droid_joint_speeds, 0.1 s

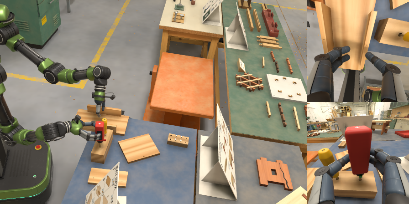R joints 38 4 125 66 -75 48, 591 -431 958, 95 -26 -15, -26 -96 4, 35, tips 0 -24 142, 12 28 147, -12 28 147. L joints -35 58 59 37 -99 122, 608 -224 912, 0 1 -100, -25 -97 -1, 36, tips 0 27 145, 12 -27 146, -12 -26 146. Torso joints 438. Base. Camera 554 -1557 2108, 20 74 -64, 98 -18 9

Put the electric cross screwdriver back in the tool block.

[-0.01, -0.03, -0.02, 0.01, 0.03, -0.05, 0.84, 0.000, 0.000, 0.000, 0.000, 0.000, 0.000, 0.000, 0.000, 0.000, 0.00, 0.00, 0.00, 0.00, 0.00, 0.00, 0.71, 0.000, 0.000, 0.000, 0.000, 0.000, 0.000, 0.000, 0.000, 0.000, 0.000, 0.000, 0.000, 0.00]
